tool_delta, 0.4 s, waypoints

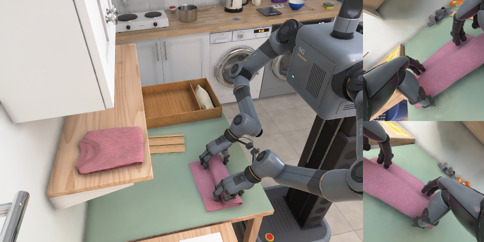R 106 854 725, -7 100 -5, -98 -7 -20, 75, tips 17 1 124, 28 92 125, 6 93 124, -13 40 67. L 143 854 568, -8 100 2, 98 7 18, 78, tips 17 1 124, 28 -94 125, 6 -94 125, -13 -40 67. Base. Camera 1699, -3 64 77, 100 5 0

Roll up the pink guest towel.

R500499503500500500498t500502500i501500500m500499500r500501500 L499501503500500500499t500500500i500500500m500500500r500500500
